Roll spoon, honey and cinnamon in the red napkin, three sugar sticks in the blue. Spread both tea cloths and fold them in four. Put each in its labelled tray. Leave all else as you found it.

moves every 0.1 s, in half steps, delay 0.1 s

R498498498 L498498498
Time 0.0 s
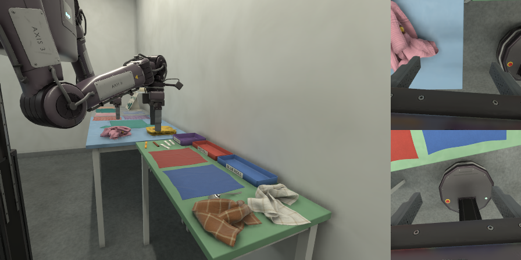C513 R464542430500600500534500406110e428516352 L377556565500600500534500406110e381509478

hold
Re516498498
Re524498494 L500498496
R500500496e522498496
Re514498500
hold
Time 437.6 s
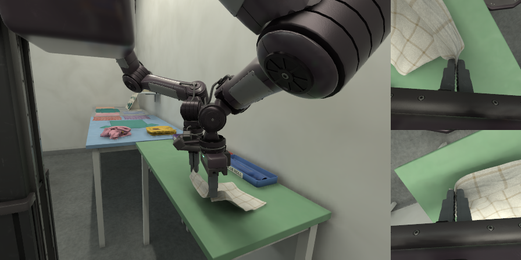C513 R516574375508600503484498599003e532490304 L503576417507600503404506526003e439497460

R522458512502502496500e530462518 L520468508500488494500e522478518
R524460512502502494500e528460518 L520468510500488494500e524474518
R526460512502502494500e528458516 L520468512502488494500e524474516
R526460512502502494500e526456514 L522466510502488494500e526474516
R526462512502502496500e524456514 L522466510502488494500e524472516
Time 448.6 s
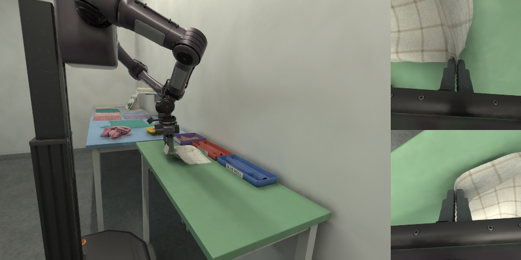C513 R473581478509600504494496600003e493475416 L461587520509600504401509491003e408483566

R480526488496500506500 L482518490496500506500
R480526490496500506500 L484518492496500506500
R478526490498500506500 L484518492498500506500
R478522488498500506500 L482512490498500508500
R478520486498500506500 L478508490496500508500
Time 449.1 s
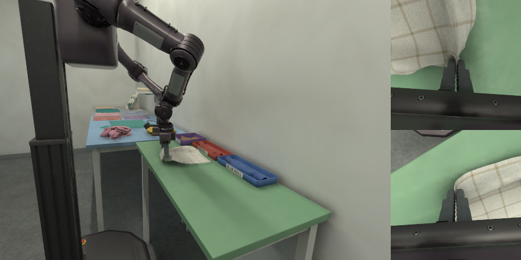C513 R467589476503600501494499600003e491478418 L457592518503600501400503491003e409486564

R474516488498500504500 L476502488
R470512486 L474500488
R480506490 L482498492
hold
hold
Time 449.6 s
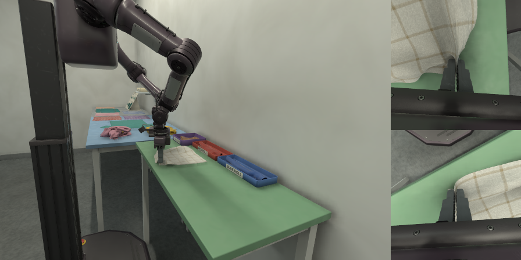C513 R461592473501600500494500600003e489481417 L452593516500600500400500490003e407486565

hold
hold
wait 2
R500498498
hold
hold
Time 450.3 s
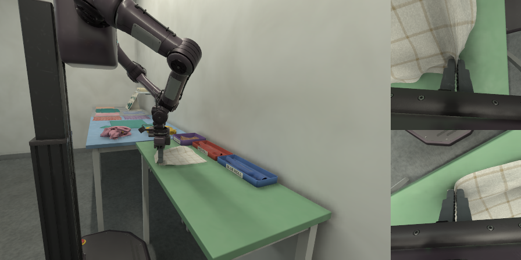C513 R462592473500600500494500600003e489481417 L452593516500600500400500490003e407486565

hold
R498504498 L496504498
R498510498 L494510498e508500498
R498514500 L494512498
R498512498500500500506 L496510500500500500506
R500506496 L492506498
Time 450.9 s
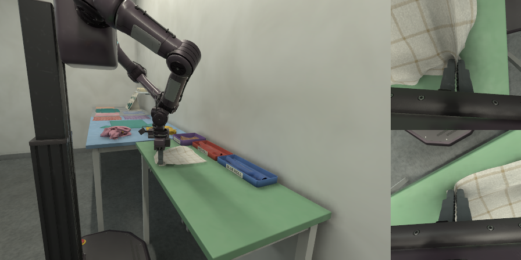C513 R462595473500600500494500600003e489482418 L451595516500600500400500491003e408487564

R500502492500500500513 L490502498500500500514
R500500490 L488502498
R500500490500500500513 L490502500500500500509
R500500490 L488502498
R500500488500500500507 L488502498500500500508
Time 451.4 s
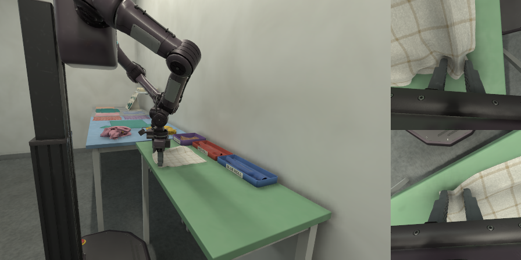C513 R462595471500600500494500600023e489482416 L449595516500600499400500491026e406487565

R500500488 L486502498
R500500490500500500508 L488502498502500500509
R498500490 L488502498
R498500490500500500508 L488502498500500500509
R500500490 L486502500
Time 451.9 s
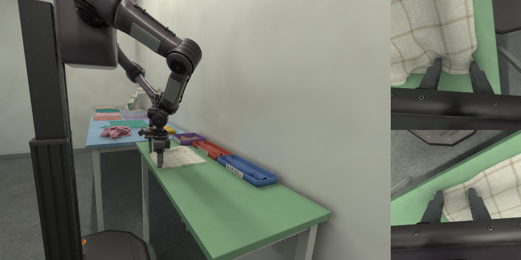C513 R462595468500600500494500600046e490482414 L446595515500600500400500491052e405487566

R500500492500500500508 L488502500500500500508
R500500492 L488502498
R498500492 L488502498
hold
R498498496 L494500500
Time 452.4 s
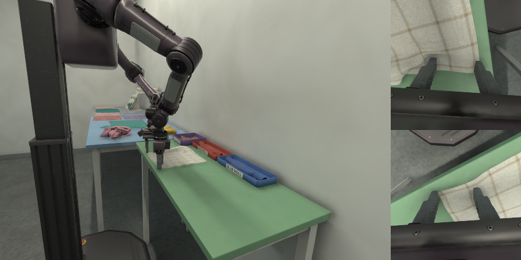C513 R462595467500600500494500600054e490481412 L444595515500600500400500491060e404487566

R500490498 L496492500
R500482500 L498482500
R500478500 L500476500
R498476498 L500476498
R498476498e508484500 L500476498
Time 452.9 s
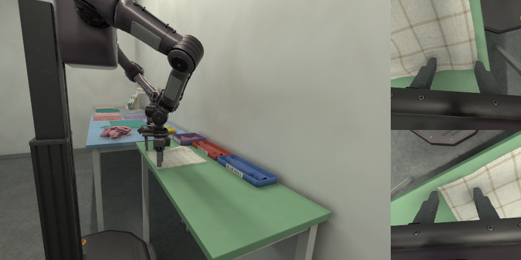C513 R462591466500600500494500600054e491479411 L444591515500600500400500491060e403485568

R500478500 L500478498
R500488498 L498486500
R498496498
hold
hold
R506494504500512500500 L512492506500496500491
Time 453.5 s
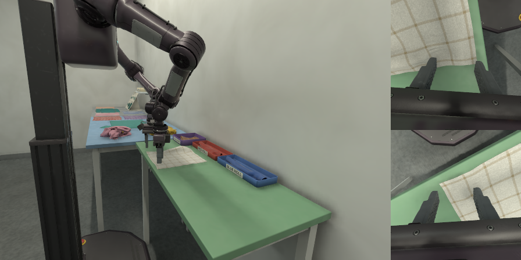C513 R462588466500600500494500600054e492477411 L444588515500600500400500491060e403484569

R512490508500524500500 L528484514500494500483
R514488508500526500500 L534482516500494500500
R514488506500526500500 L532484516500494500474
R516490508500526500500 L530486516500494500500
R514492508500526500500 L532486514500492500489
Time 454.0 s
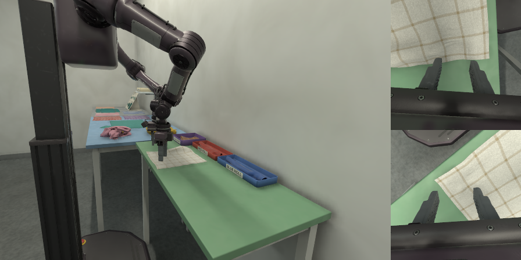C513 R466585468500600500515500599054e492478410 L451584519500600500401500485034e405482569

R514492508500526498500 L530490514500492500500
R514496508500526498503 L530494514500494500495
R514498510500526500500 L530496514500494500500
R514498510500526500500 L532498514500494500495
R516498510500526500500 L532498512500494500500
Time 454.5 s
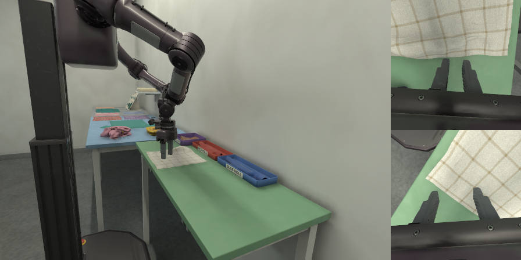C513 R470584471500600500540500592054e491479410 L460583524500600499402500479015e409481567

R516500508500526500500 L532500512502494500495
R518500508500526500500 L532500512502496498500
R516498510500526500500 L532500512500496498500
R516498510500528500500e500500508 L530500512500494500500
R516498510500528500500 L528500510500494500490
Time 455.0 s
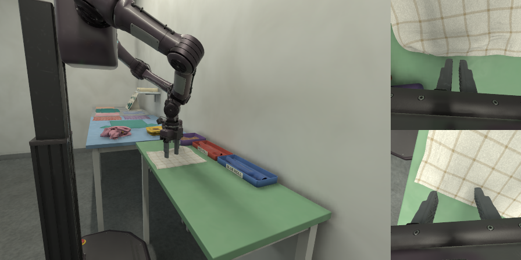C513 R475584474500600500562501579057e491480411 L470583528500600500403500474010e414481564

R518498510500526498500 L528500510500494500500
R514500508500526500500 L526502508500496500500
R514500508500526500500 L522504508500496500500
R516500510502524500500 L520508506500494498500
R516502510500522500500 L518512506
